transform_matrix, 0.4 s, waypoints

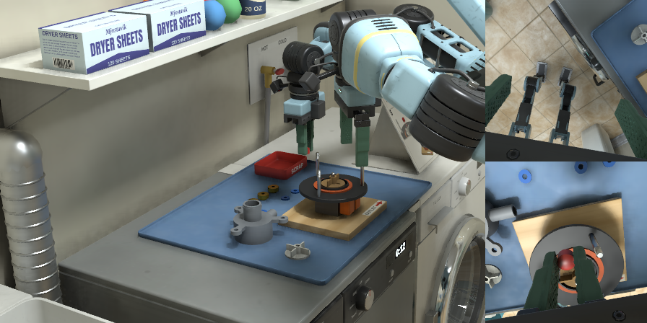R 451 -421 168, 0 0 -100, -62 -79 0, 17. L 431 -20 306, 0 0 -100, 0 -100 0, 110. Base. Camera 735 1301 794, -8 -93 -35, -99 10 -5
right matrix: 0.787 -0.617 -0.003 0.451 -0.617 -0.787 0.002 -0.421 -0.003 0.001 -1.000 0.168; gripper: 0.017
left matrix: 1.000 0.000 0.001 0.431 0.000 -1.000 0.000 -0.020 0.001 0.000 -1.000 0.306; gripper: 0.110
base: 0.000 0.000 0.000

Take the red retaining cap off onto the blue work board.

right matrix: 0.801 -0.598 0.004 0.508 -0.598 -0.801 0.003 -0.463 0.001 -0.005 -1.000 0.078; gripper: 0.000
left matrix: 1.000 0.000 0.000 0.432 0.000 -1.000 0.000 -0.020 0.000 0.000 -1.000 0.306
